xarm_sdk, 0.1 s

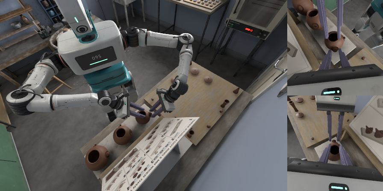R 433 127 132, 19 59 -78, 95 -30 0, 36. L 444 189 97, -9 -56 -83, -99 15 0, 30. Base. Camera 766 70 836, -53 13 -84, 37 93 -9
right.set_servo_cartesian([432.9, 127.1, 132.0, -179.9, -38.5, 72.3])
right.set_gripper_position(239)
left.set_servo_cartesian([443.6, 189.5, 96.9, 180.0, -34.4, -98.7])
left.set_gripper_position(200)
base.move(0.0, 0.0, 0.0)

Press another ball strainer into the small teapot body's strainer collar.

right.set_servo_cartesian([431.9, 127.0, 147.0, -179.9, -38.7, 72.2])
left.set_servo_cartesian([445.0, 199.6, 105.9, 179.9, -34.4, -98.5])
